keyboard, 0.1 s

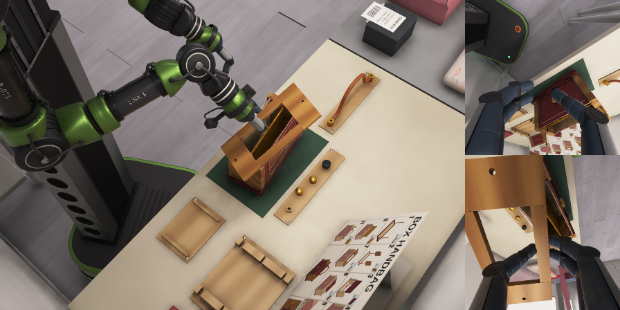R 18 1011 687, 40 88 24, -52 0 85, 14, tips 0 -16 145, 12 15 146, -12 15 146. L -92 1085 869, 16 96 -24, 98 -12 18, 28, tips 0 23 145, 12 -22 146, -12 -22 146. Base. Camera 2039, -4 86 50, 100 4 0

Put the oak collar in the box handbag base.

R> a2 f9 w10 k3 q4 j3 x14
